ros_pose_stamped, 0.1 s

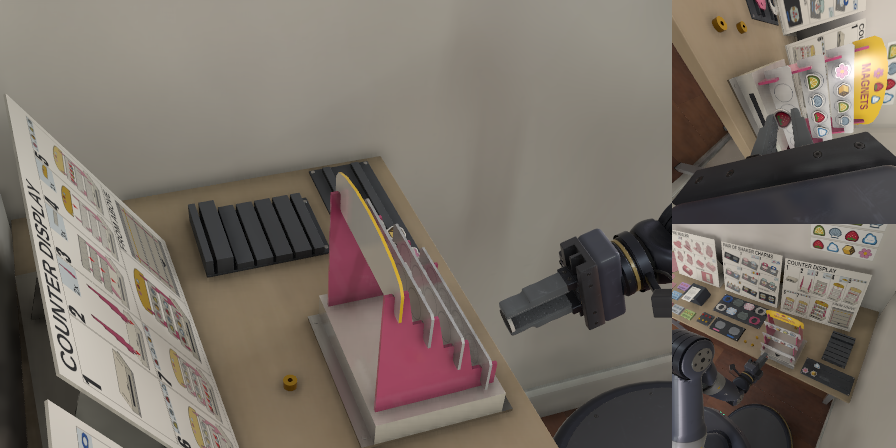R 489 69 79, 93 9 -34, 34 7 94, 22. Base. Camera 827 705 788, -15 -75 -65, -98 18 3
pose: {position: {x: 0.4892, y: 0.0693, z: 0.0785}, orientation: {x: 0.539, y: 0.617, z: 0.418, w: 0.392}}
gripper: {position: 0.0223}
base: {forward: 0.0000, left: 0.0000, turn_left: 0.000}

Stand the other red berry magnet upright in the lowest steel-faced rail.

pose: {position: {x: 0.4959, y: 0.0857, z: 0.0740}, orientation: {x: 0.502, y: 0.581, z: 0.478, w: 0.427}}
gripper: {position: 0.0183}
